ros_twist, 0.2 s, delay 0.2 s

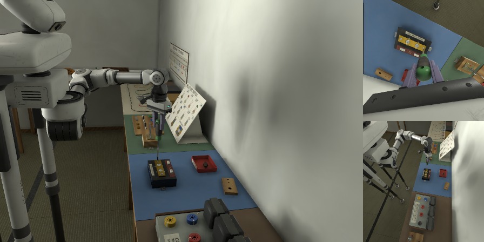R 580 224 231, 2 -1 -100, -66 75 -2, 31. Base. Camera 491 -907 709, 16 92 -37, 99 -14 7

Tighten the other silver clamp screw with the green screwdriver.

twist: {linear: {x: -0.006, y: -0.006, z: -0.003}, angular: {x: 0.00, y: 0.03, z: 2.07}}
gripper: {position: 0.022}
cmd_vel: {linear: {x: 0.000, y: 0.000}, angular: {z: 0.00}}
